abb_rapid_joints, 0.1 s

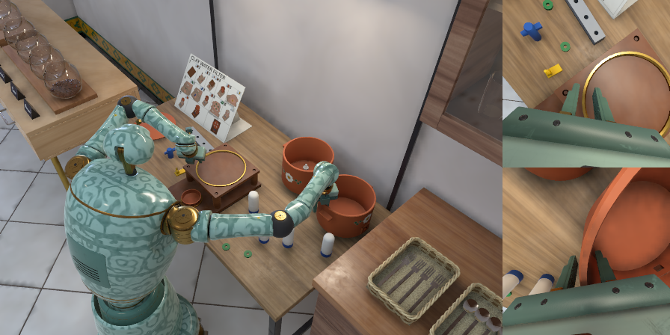R joints 113 64 -91 63 -126 111 -77, 602 -545 85, 0 0 -100, 65 -76 0, 34. L joints 131 8 -100 109 -134 112 85, 527 11 142, 42 17 -89, 37 -93 0, 26. Torso joints 112. Base. Camera -446 -879 1429, 59 37 -72, 52 -85 -1
T_ROB_R: MoveAbsJ [113.1,64.0,-90.7,62.7,-125.5,110.7,-77.4], vmax, fine, tool0;
T_ROB_R: g_MoveTo 33.9;
T_ROB_L: MoveAbsJ [130.6,8.4,-100.1,109.4,-133.9,111.7,85.4], vmax, fine, tool0;
T_ROB_L: g_MoveTo 25.8;
Set_torso [112.1];
Set_base [0.0,0.0,0.0];

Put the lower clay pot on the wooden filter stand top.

T_ROB_R: MoveAbsJ [113.1,63.9,-90.8,62.4,-125.5,110.7,-77.5], vmax, fine, tool0;
T_ROB_R: g_MoveTo 0.0;
Set_base [-0.1,0.0,0.0];
